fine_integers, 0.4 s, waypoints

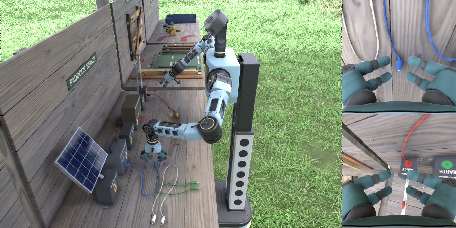R 422 -444 145, 61 -35 -71, 32 93 -18, 25, tips 19 -20 109, 19 21 109, -19 21 109, -19 -21 110. L 407 360 43, 0 0 -100, 100 0 0, 28, tips 19 22 109, 19 -22 109, -19 -22 109, -19 22 109. Base. Camera 233 1498 977, 6 -87 -49, -100 -5 -4
42160,-44423,14529,3118,23705,-3792,2514,1865,-2033,10921,1857,2101,10927,-1857,2068,10919,-1857,-2116,10957,40721,36028,4336,-22225,-22170,21,2843,1863,2233,10949,1857,-2230,10915,-1857,-2222,10917,-1857,2217,10935,0,0,0

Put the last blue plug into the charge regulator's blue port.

42160,-44429,14531,3116,23703,-3799,2516,1865,-2018,10914,1857,2147,10928,-1857,2053,10918,-1857,-2188,10979,40516,35962,-1073,-21675,-22751,-80,2899,1863,2271,10944,1857,-2288,10907,-1857,-2279,10909,-1857,2275,10927,3,-1,0
